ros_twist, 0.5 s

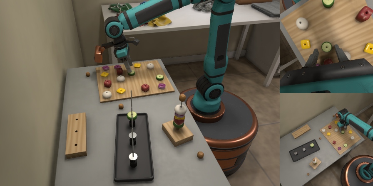R 543 183 56, -31 -1 -95, -5 100 0, 54. Camera 397 1142 660, 8 -78 -63, -100 -9 0

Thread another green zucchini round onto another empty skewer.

twist: {linear: {x: 0.000, y: 0.002, z: -0.055}, angular: {x: 0.00, y: 0.00, z: 0.00}}
gripper: {position: 0.054}
